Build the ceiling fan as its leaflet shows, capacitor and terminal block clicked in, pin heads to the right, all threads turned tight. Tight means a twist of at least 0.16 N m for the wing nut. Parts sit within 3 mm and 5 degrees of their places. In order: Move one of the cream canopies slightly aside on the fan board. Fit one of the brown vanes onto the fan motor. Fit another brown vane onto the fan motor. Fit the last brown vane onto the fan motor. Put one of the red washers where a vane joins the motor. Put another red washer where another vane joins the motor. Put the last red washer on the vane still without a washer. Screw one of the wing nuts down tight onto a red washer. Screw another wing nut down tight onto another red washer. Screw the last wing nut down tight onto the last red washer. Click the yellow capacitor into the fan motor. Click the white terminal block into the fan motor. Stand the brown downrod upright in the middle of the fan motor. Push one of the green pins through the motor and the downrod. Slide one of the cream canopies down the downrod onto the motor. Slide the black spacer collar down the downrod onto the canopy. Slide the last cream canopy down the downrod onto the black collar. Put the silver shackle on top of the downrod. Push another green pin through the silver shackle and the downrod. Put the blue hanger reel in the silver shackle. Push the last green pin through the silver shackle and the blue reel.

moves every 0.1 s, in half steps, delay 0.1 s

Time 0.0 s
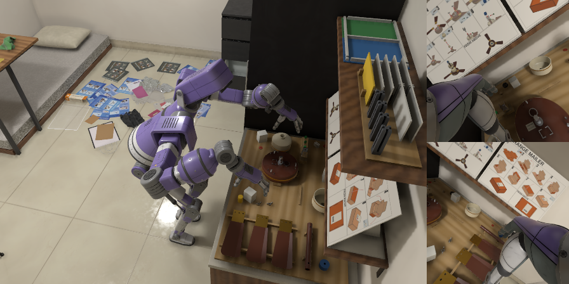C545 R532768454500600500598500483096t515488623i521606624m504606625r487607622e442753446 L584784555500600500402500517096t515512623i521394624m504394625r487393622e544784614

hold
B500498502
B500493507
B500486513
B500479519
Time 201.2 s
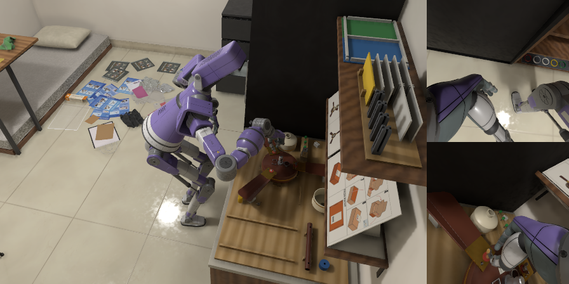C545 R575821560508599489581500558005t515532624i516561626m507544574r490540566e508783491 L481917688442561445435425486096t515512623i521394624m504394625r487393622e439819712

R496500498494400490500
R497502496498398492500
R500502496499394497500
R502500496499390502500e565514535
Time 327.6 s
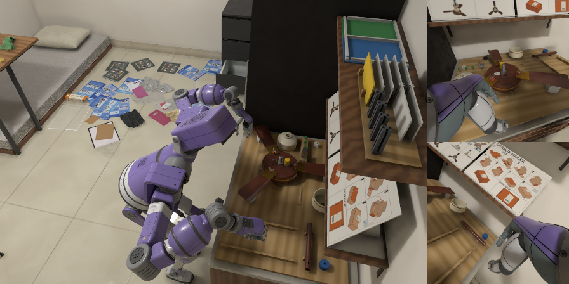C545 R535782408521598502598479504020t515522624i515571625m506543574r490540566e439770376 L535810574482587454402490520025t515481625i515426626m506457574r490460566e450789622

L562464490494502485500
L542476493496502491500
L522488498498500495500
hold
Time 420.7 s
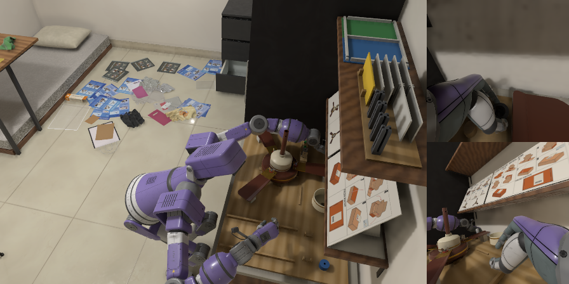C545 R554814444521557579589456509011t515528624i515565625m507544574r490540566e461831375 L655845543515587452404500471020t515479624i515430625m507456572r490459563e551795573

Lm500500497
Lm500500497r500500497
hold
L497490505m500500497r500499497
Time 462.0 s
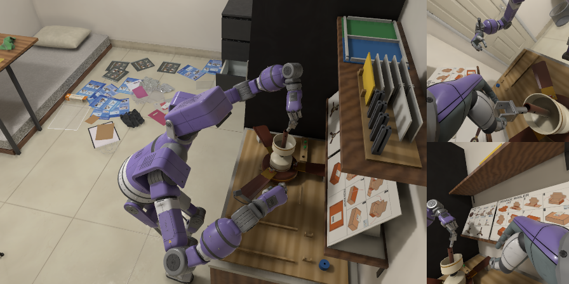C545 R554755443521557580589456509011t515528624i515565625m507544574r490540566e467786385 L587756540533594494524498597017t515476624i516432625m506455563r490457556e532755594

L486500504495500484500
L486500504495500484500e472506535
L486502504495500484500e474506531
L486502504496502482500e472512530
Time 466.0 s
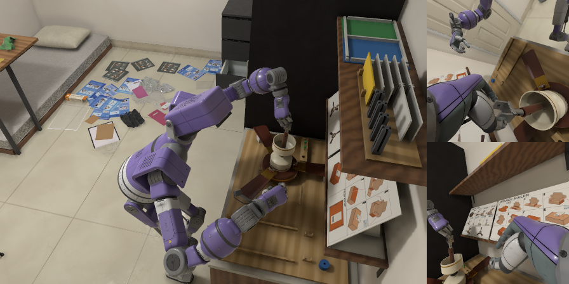C545 R554755444521557580589456509011t515528624i515565625m507544574r490540566e467786385 L579757537553585505525479594016t515475624i515432625m506455563r490457556e528756599

L503502515481500506500
L503502515481500506500e479506523
L504502514484500505500
L502502513486500504500
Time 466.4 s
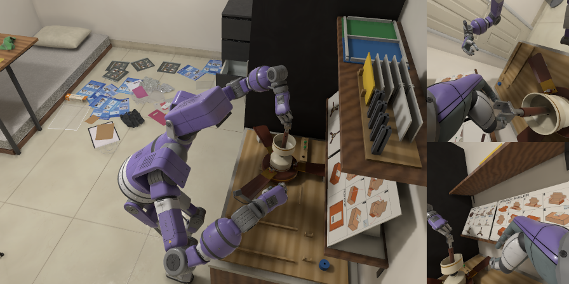C545 R554755444521557580589456509011t515528624i515565625m507544574r490540566e467786385 L580758540550586493526493596016t515475624i515432625m506455563r490457556e524759603

L503506511489500503500
L502508508493500501500
L502506505496500500500
hold
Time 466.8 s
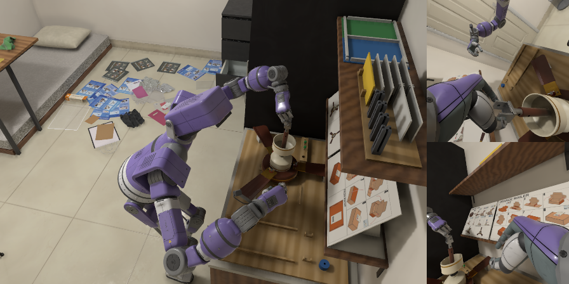C545 R554755444521557580589456509011t515528624i515565625m507544574r490540566e467786385 L580759541549586487526501597016t515475624i515432625m506455563r490457556e521760606

hold
hold
L498512499
L498524499499498502500
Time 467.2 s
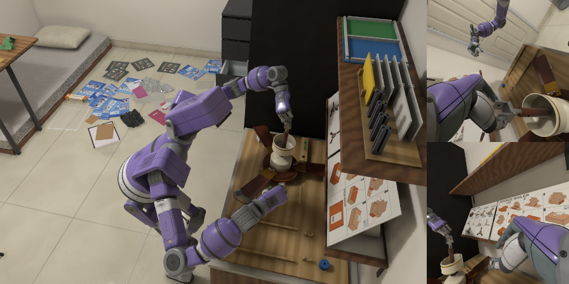C545 R554755444521557580589456509011t515528624i515565625m507544574r490540566e467786385 L580759542549586486526501597016t515475624i515432625m506455563r490457556e521760607

L499530502
L499528502499498502500
L500522500
L500514500
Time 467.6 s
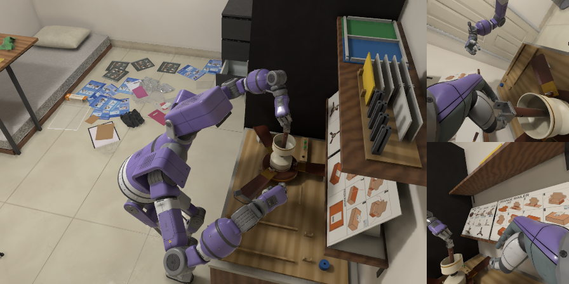C545 R554755444521557580589456509011t515528624i515565625m507544574r490540566e467786385 L580766542548587486524502597016t515475624i515432625m506455563r490457556e518762608

L500506500
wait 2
L500500500t501495499i501505499
Lt499500500i500501500
Lt500501500i500499500
Lt500501500i500498500
Lt500502500i500498500
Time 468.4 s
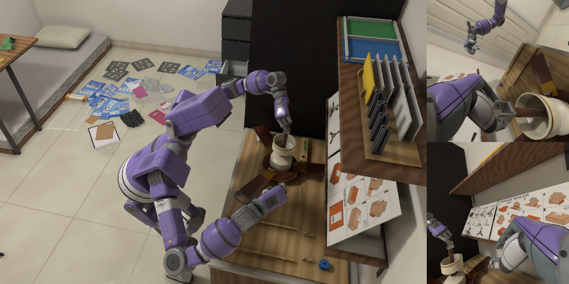C545 R554755444521557580589456509011t515528624i515565625m507544574r490540566e467786385 L580767542548587486524502597019t515477624i515431625m506455563r490457556e518763609

Lt500503500i500497500
Lt500504500i500496500m500500501
Li500496500m500501505r500502504
Lm500500506r500501505
Lm500500506r500501505
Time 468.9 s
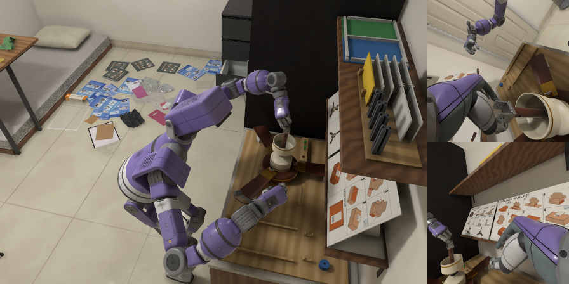C545 R554755444521557580589456509011t515528624i515565625m507544574r490540566e467786385 L580767542548587486524502597024t515480624i515426625m506456565r490457557e518763609

Lm500500506r500501505
Lt500501500m500501505r500501505
Lr500501504
hold
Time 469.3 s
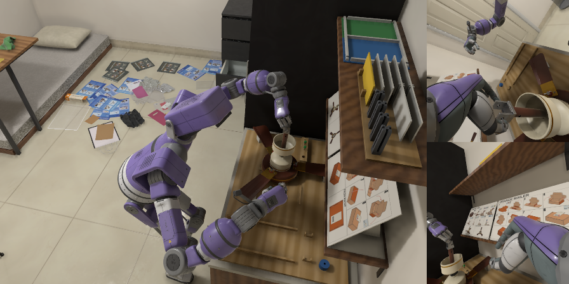C545 R554755444521557580589456509011t515528624i515565625m507544574r490540566e467786385 L580767542548587486524502597025t515481624i515425625m506456573r490459564e518763609

Lr500501501
L497492501
L495476502
L492466502
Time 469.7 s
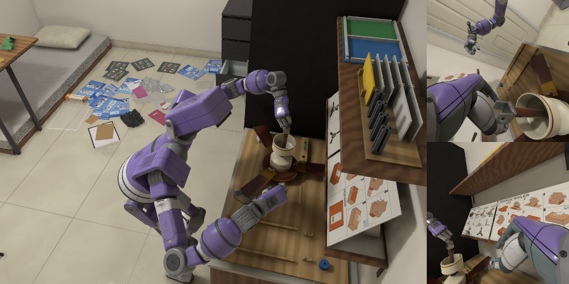C545 R554755444521557580589456509011t515528624i515565625m507544574r490540566e467786385 L580766542548587486524502597025t515482624i515425625m506457574r490460566e518763609

L490466501
L493474501
L497488501
hold
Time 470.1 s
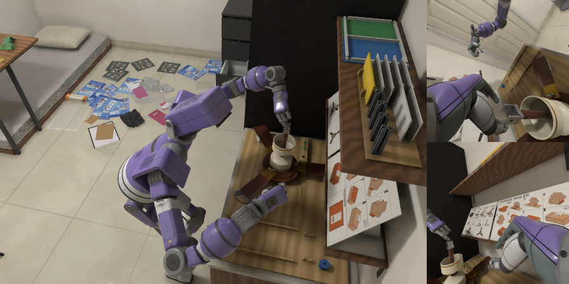C545 R554755444521557580589456509011t515528624i515565625m507544574r490540566e467786385 L578759542548587486524502597025t515482624i515425625m506457574r490460566e519761608

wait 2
Lt500501500i500498500
Lt500507501i499491501
Lt500518502i499480501
Lt500526500i500475499
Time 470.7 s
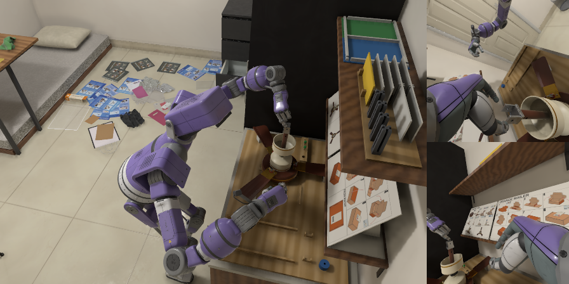C545 R554755444521557580589456509011t515528624i515565625m507544574r490540566e467786385 L578759542548587486524502597032t515486625i515419626m506457574r490460566e519761608

Lt500523498i501480497
Li501489497
hold
hold
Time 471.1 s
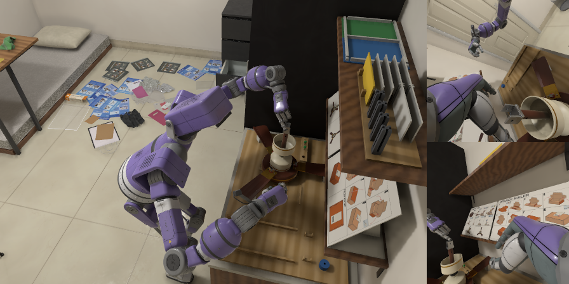C545 R554755444521557580589456509011t515528624i515565625m507544574r490540566e467786385 L578759542548587486524502597069t515511623i515397625m506457574r490460566e519761608

hold
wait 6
L519506503500496504500t500492502i500503501
L542512507499492506500t500487502i500509501
L558520511500488509500t500485500i500512501
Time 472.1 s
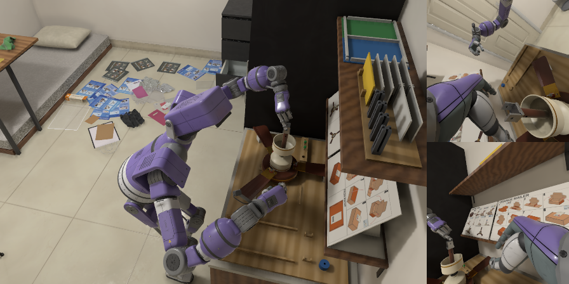C545 R554755444521557580589456509011t515528624i515565625m507544574r490540566e467786385 L581760543546588487523503597065t515508624i515399625m506457574r490460566e520761607

L563528514499486511500t500489496i500510497
L555532516500484509500t500492491i500509491
L548538521501484507500t501489484i500510484
L548552528501480510500t501491486i501510485
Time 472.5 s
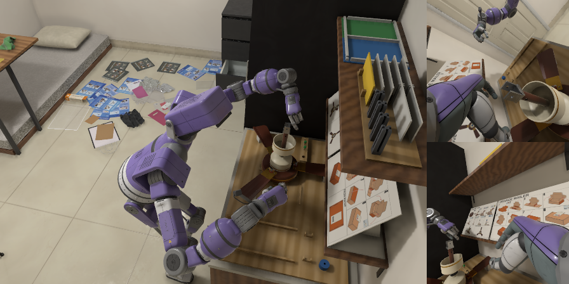C545 R554755444521557579589456508011t515528624i515565625m507544574r490540566e467786385 L593766546541591491512505599041t515492619i515415620m506457574r490460566e525762602

L551568537501474510500t501489491i501510491e496510503
L546580541502470508500t501489496i502510497
L541590545504468509500t500492499i500504499
L534592546503468506500t500492497i501508497m500500499r500500499
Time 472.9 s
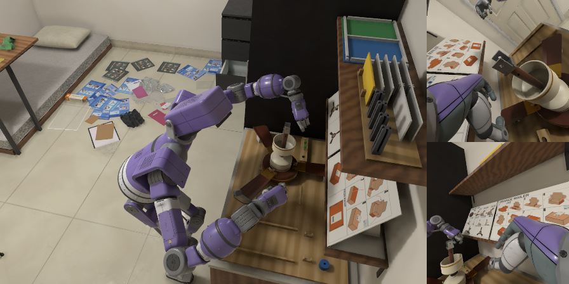C545 R554755444521557580589456508011t515528624i515565625m507544574r490540566e467786385 L603782555535594499492504600020t517478607i517429608m506457574r490460566e525765602

L531594544504466505500t500503500i500502500m500500501r500499500
L529596543504462505500t500502500i500503501r500500501
L527596542504460502500t501500501m500500501r500500501
L530598541503458499500
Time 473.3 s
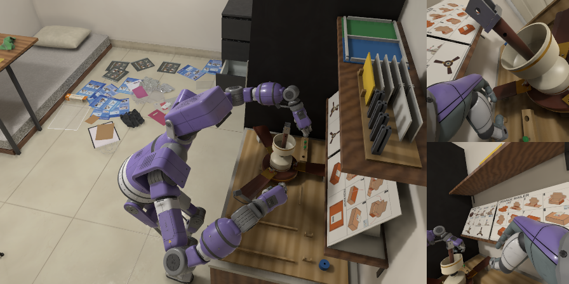C545 R554755444521557580589456508011t515528624i515565625m507544574r490540566e467786385 L609802565529595510466500594018t517477606i517432608m506457575r490460566e522771604

L534596539504456497500t501490497i502510496m500500498r500500498
L535584528504456497500t500499500i500500499m500499500r500500499e499520493
L536576522503458495500i500498500
L530550512501466494500m500500501r500500501
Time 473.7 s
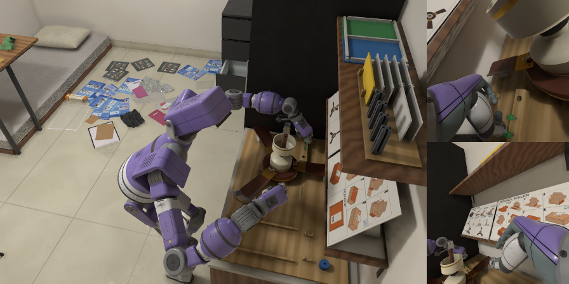C545 R554755444521557580589456508011t515528624i515565625m507544574r490540566e467786385 L616822573524595521438499578010t518471605i518436606m506456574r490460565e520776603

L521532507500478496500
L512516502501488498500
hold
hold
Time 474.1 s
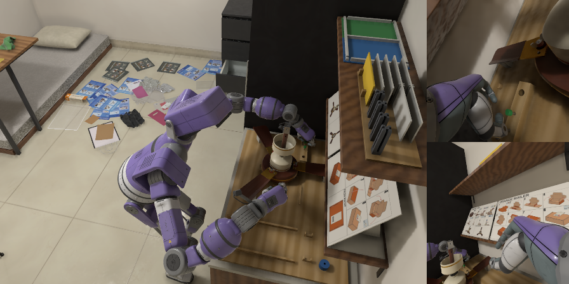C545 R554755444521557579589456509011t515528624i515565625m507544574r490540566e467786385 L620828574523594525427500568014t517474606i518433607m506457574r490460566e521779600

L498498499
L500502500
L501516503
L501530503
L501536503
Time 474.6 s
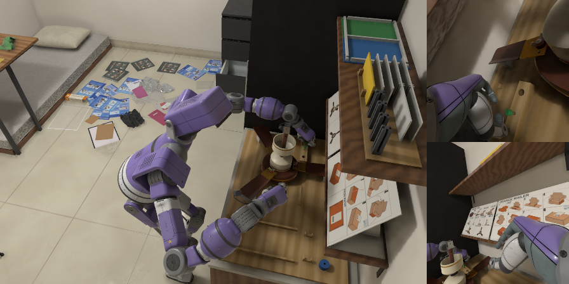C545 R554755443521557580589456509011t515528624i515565625m507544574r490540566e467786385 L620830575523594525427500569014t517474606i518433607m506457574r490460566e522780600

L503536504
L503530504501500498500
L503522504
L502514501
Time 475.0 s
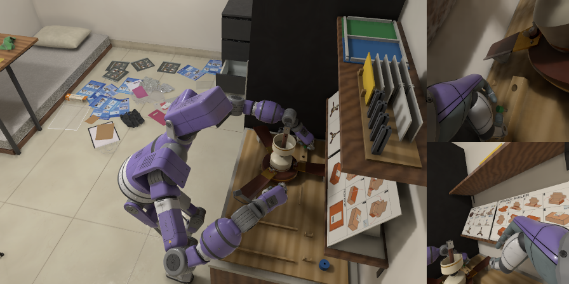C545 R554755444521557580589456509011t515528624i515565625m507544574r490540566e467786385 L620837575524594525427500569014t517474606i518433607m506457574r490460566e522783599

hold
hold
hold
Lt500495500i500504501
hold
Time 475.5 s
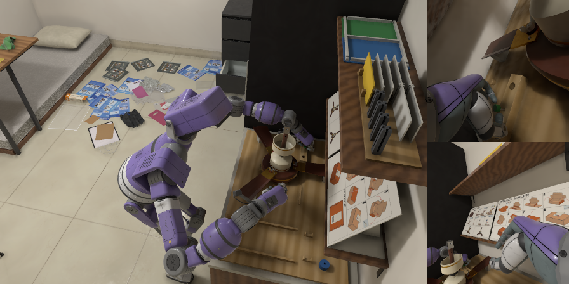C545 R554755444521557580589456509011t515528624i515565625m507544574r490540566e467786385 L620839576524594526427500569014t517474606i518433607m506457574r490460566e522783598

Li500505500
Lt500498500i501505500
Lt500498500i501505500
Lt500498500i501505500
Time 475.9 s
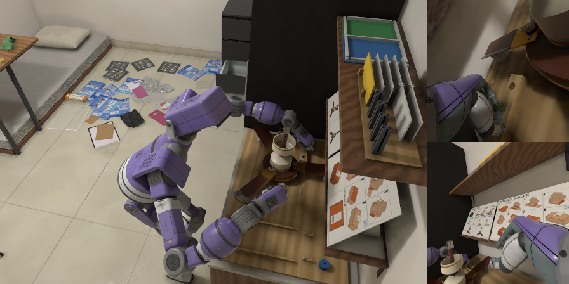C545 R554755444521557580589456509011t515528624i515565625m507544574r490540566e467786385 L620839576524594526427500569006t517469607i518439608m506457574r490460566e522783598

Lt500497500i500505500
Lt500501499i500501499
Lt500499498i500502498m500500499r500500499
Lt501496498i501504497m500500497r500500497
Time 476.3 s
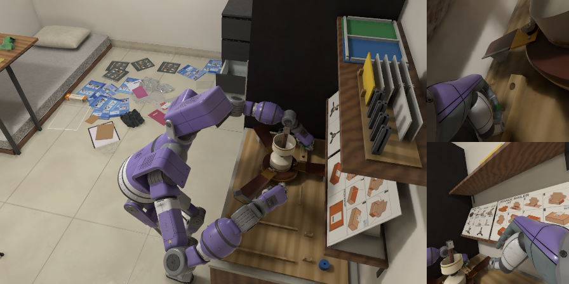C545 R554755444521557580589456509011t515528624i515565625m507544574r490540566e467786385 L620839576524594526427500569004t517468606i518442608m506457574r490460566e522783598

hold
Lm500500497r500500497
Li501505498m500500497r500500497
Lt500496498m500500497
Lm500500497r500500497
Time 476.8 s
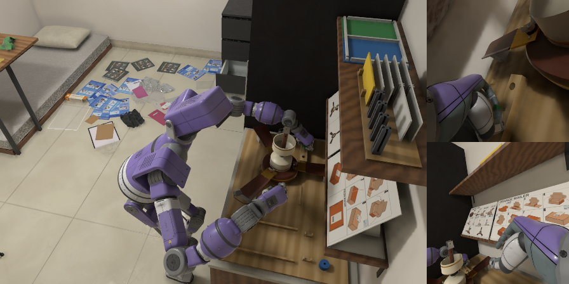C545 R554755444521557580589456509011t515528624i515565625m507544574r490540566e467786385 L620839576524594526427500568002t518467606i519442608m507457570r490460562e522783598

L500488500
L500470500m500500497r500499497
L495454502499500497500
L486452501499498493500m500500497r500499498
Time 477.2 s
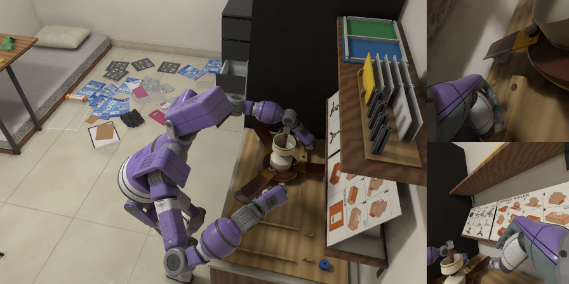C545 R554755444521557580589456509011t515528624i515565625m507544574r490540566e467786385 L620836576524594526427500569002t518466606i519442608m507457567r490459559e522782599

L465458510502492483500
L435468519504486468500i501506497m500499498r500499499
L415476518504484459500
L412476511505484457500
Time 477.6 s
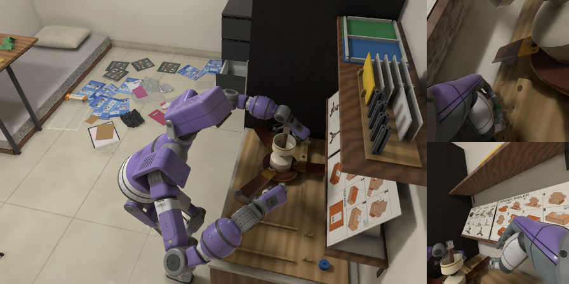C545 R554755443521557580589456509011t515528624i515565625m507544574r490540566e467786385 L613827578535589529424509564002t518466606i519442608m507456564r490458557e511778610

L424476502503486461500t500497499m500499499r500499499
L438478496505486466500e449484527
L440476493506482467500
L430466487509474462500
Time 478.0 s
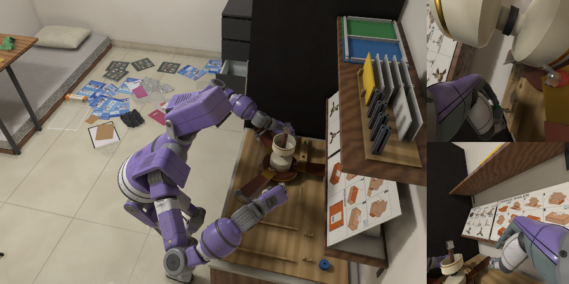C545 R554755443521557580589456509011t515528624i515565625m507544574r490540566e467786385 L597821579555575538423529557003t518466606i519442608m507455563r490457556e495772620

L417454477511468454500
L409448471514464449500
L409448466516460450500
L412446461517456452500
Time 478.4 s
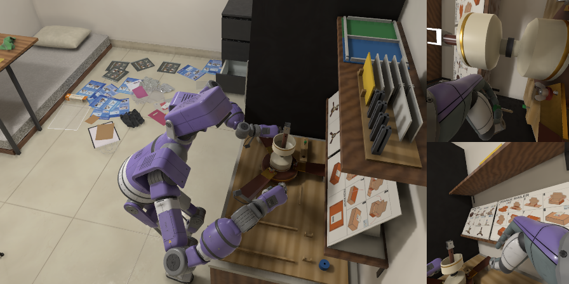C545 R554755443521557580589456509011t515528624i515565625m507544574r490540566e467786385 L580811575566551556425550544003t518466606i519442608m507455562r490457556e490778620

L412442452518452455500
L418438442520450459500e497648380
L425438437523448462500e494636356
L431438431523446467500e509608350
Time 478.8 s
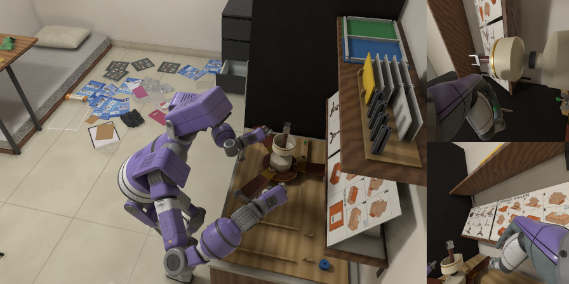C545 R554755444521557579589456509011t515528624i515565625m507544574r490540566e467786385 L561797566556521580434569528003t518466606i519442608m507455562r490457556e488808603

L436436424523446474500
L442432418525444479500
L448430415525444484500
L455432412525446488500
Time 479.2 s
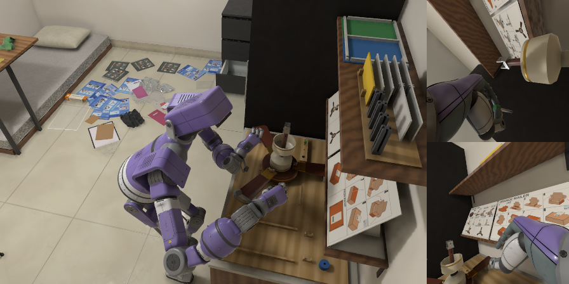C545 R554755444521557579589456509011t515528624i515565625m507544574r490540566e467786385 L546782551522498598441579515003t518466606i519442608m507455562r490457556e492825572

L463430405523452495500e545496383
L470430400519466503500e541486388
L483436402512480511500
L500448411509492516500
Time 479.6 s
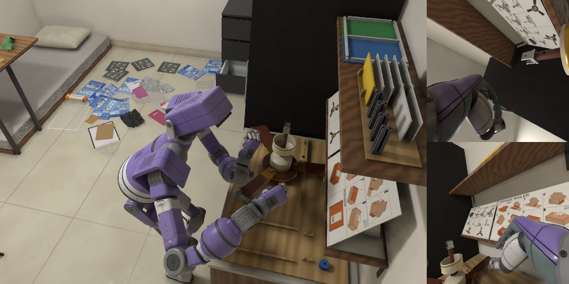C545 R554755444521557579589456509011t515528624i515565625m507544574r490540566e467786385 L536767532489482598441580508003t518466606i519442608m507455562r490457556e501826547

L520464426508502523500e526476439
L539484446508506527500e532476467
L559506466508506532500e526482487
L582530492509506537500e511496508
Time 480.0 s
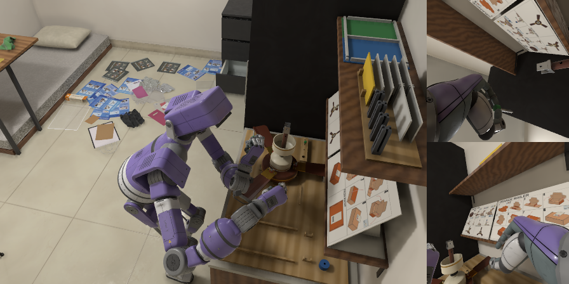C545 R554755443521557580589456509011t515528624i515565625m507544574r490540566e467786385 L540758515490475596429569511003t518466606i519442608m507455562r490457556e507821532

L597548514510508540500e510500528
L602562530509508539500e508504543
L598564542506506535500e504506548
L589564546505506532500e500506546
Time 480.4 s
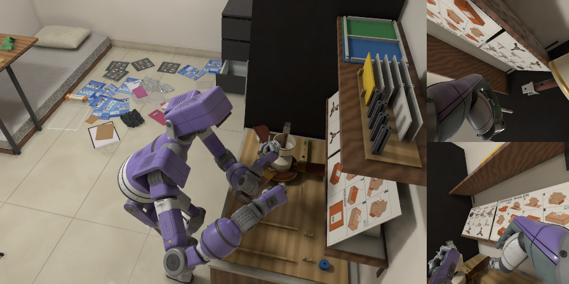C545 R554755443521557580589456508011t515528624i515565625m507544574r490540566e467786385 L559767517502468595413547518003t518466606i519442608m507455562r490457556e509820537

L574554540505506525500
L556542531503506520500
L536528522502504513500
L515512510
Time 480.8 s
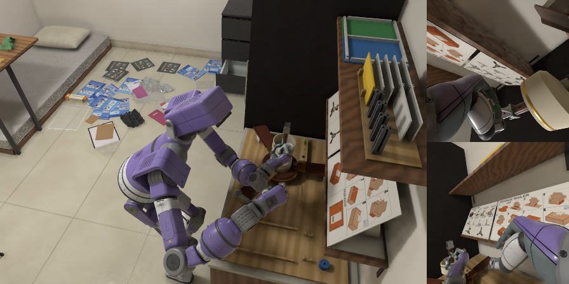C545 R554755444521557580589456508011t515528624i515565625m507544574r490540566e467786385 L575778525512466593407529522003t518466606i519442608m507455562r490457556e509821544

hold
L500500500
L500500500499500502500
hold
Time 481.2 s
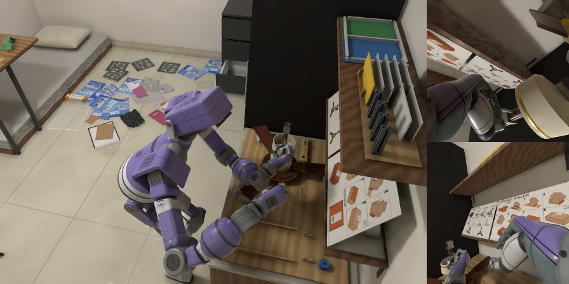C545 R554755444521557580589456509011t515528624i515565625m507544574r490540566e467786385 L577780527513466593406526523003t518466606i519442608m507455562r490457556e509821546

hold
L501500507501504498500
L501498514503506499500
L502498513
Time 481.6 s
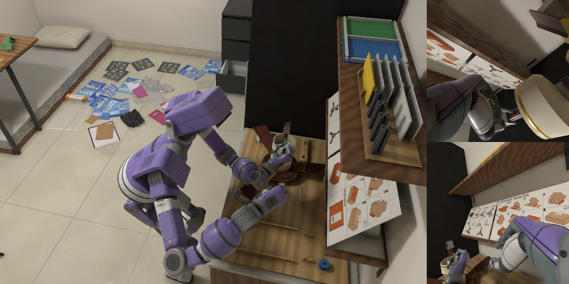C545 R554755443521557580589456508011t515528624i515565625m507544574r490540566e467786385 L578780528515465593407526525003t518466606i519442608m507455562r490457556e509821547

hold
hold
hold
L501502503
L501502507
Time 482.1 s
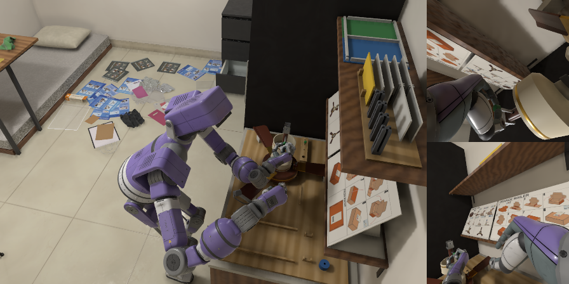C545 R554755444521557580589456509011t515528624i515565625m507544574r490540566e467786385 L578780529516465592407526526003t518466606i519442608m507455562r490457556e509822549

L501502510
L503500511
L503500511
L501500510
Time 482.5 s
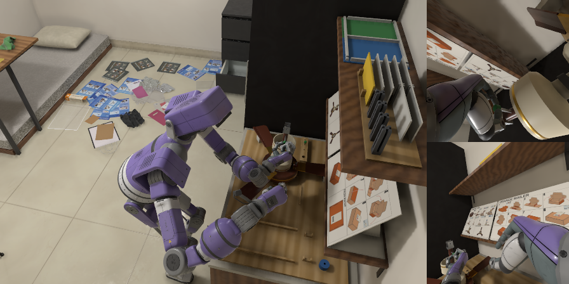C545 R554755444521557580589456509011t515528624i515565625m507544574r490540566e467786385 L578780531516465592407526526003t518466606i519442608m507455562r490457556e508822550

L501500507
hold
hold
hold
L502500508
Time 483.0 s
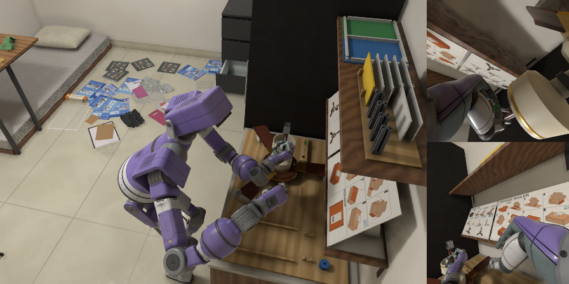C545 R554755444521557580589456509011t515528624i515565625m507544574r490540566e467786385 L578780532516465592407526526003t518466606i519442608m507455562r490457556e508822551

L506498519
L505500523
L505500523
L506500519
